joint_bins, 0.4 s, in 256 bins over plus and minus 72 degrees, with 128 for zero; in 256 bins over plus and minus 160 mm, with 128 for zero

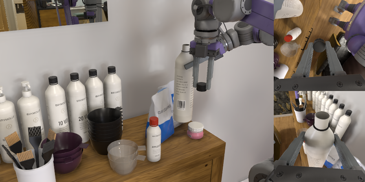R joints -17 -13 92 61 50 103, 407 117 351, 37 83 -42, 91 -41 0, 71. L joints -3 -23 70 0 83 121, 267 164 322, 0 0 -100, -88 -47 0, 30. Torso joints 304. Camera -344 776 649, 79 -48 -38, -52 -85 -2

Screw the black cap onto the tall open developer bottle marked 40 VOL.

129 136 158 128 129 127 177 123 145 128 127 128 163 59 128
